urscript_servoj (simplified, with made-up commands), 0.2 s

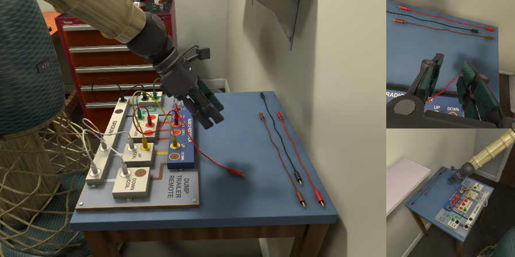R joints 139 30 34 122 71 37 87, 747 -132 135, 58 9 -81, 14 -99 0, 36. Torso joints 513. Camera 850 -690 493, -21 79 -58, 97 23 -3
servoj([2.4327, 0.5320, 0.5864, 2.1291, 1.2331, 0.6539, 1.5259])
rq_move(173)
set_torso([0.513])

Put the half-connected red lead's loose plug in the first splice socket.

servoj([2.3500, 0.5266, 0.6005, 2.1126, 0.9994, 0.8068, 1.8421])
